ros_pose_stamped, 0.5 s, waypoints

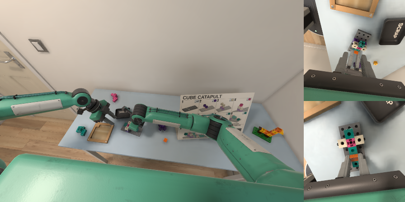R 440 159 832, 7 27 -96, 97 -25 0, 19. L 425 269 929, 1 -45 -89, 100 0 1, 32. Base. Head 6 50. Camera 131 11 1486, 64 7 -77, 11 -99 0
right_pose: {position: {x: 0.4397, y: 0.1591, z: 0.8318}, orientation: {x: -0.781, y: -0.608, z: -0.113, w: 0.086}}
right_gripper: {position: 0.0191}
left_pose: {position: {x: 0.4251, y: 0.2691, z: 0.9289}, orientation: {x: 0.689, y: 0.687, z: -0.161, w: 0.165}}
left_gripper: {position: 0.0324}
base: {forward: 0.0000, left: 0.0000, turn_left: 0.000}
head: {pan: 0.110, tilt: 0.873}

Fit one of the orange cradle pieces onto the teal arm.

right_pose: {position: {x: 0.4395, y: 0.1606, z: 0.8230}, orientation: {x: -0.778, y: -0.612, z: -0.112, w: 0.086}}
right_gripper: {position: 0.0093}
left_pose: {position: {x: 0.4250, y: 0.2691, z: 0.9291}, orientation: {x: 0.689, y: 0.687, z: -0.161, w: 0.165}}
